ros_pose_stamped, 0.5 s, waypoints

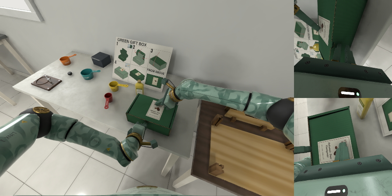R 525 -59 961, 25 57 -79, 93 -37 3, 0. L 407 12 916, 77 -30 -56, -52 21 -83, 13. Base. Head 0 49. Camera 114 0 1476, 66 0 -75, 0 -100 0
right_pose: {position: {x: 0.5250, y: -0.0593, z: 0.9608}, orientation: {x: -0.778, y: -0.536, z: -0.278, w: 0.172}}
right_gripper: {position: 0.0000}
left_pose: {position: {x: 0.4075, y: 0.0118, z: 0.9159}, orientation: {x: -0.495, y: 0.732, z: -0.387, w: 0.265}}
left_gripper: {position: 0.0134}
base: {forward: 0.0000, left: 0.0000, turn_left: 0.000}
head: {pan: 0.002, tilt: 0.850}

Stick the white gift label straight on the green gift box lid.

right_pose: {position: {x: 0.4680, y: -0.0359, z: 0.9575}, orientation: {x: -0.778, y: -0.536, z: -0.277, w: 0.174}}
left_pose: {position: {x: 0.4083, y: 0.0115, z: 0.9157}, orientation: {x: -0.494, y: 0.732, z: -0.388, w: 0.265}}
left_gripper: {position: 0.0135}
base: {forward: -0.0001, left: 0.0000, turn_left: 0.000}
